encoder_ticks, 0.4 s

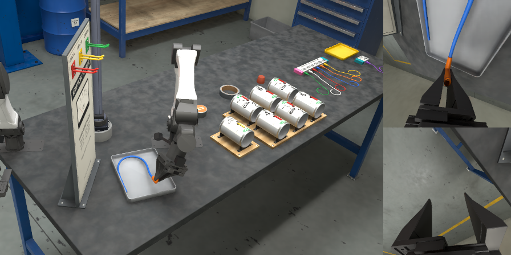R joints 1 25 75 80 90 2, 398 -293 117, -1 0 -100, 2 100 0, 75. L joints 6 -9 130 34 69 21, 330 195 68, 36 -40 -84, -9 88 -46, 10. Camera 1363 51 1041, -79 18 -59, 16 98 9
2057,2334,2898,2964,3071,2072,75,2115,1949,3526,2433,2830,2289,10

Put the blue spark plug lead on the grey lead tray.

2057,2334,2898,2964,3071,2072,75,2118,1952,3528,2433,2827,2282,0
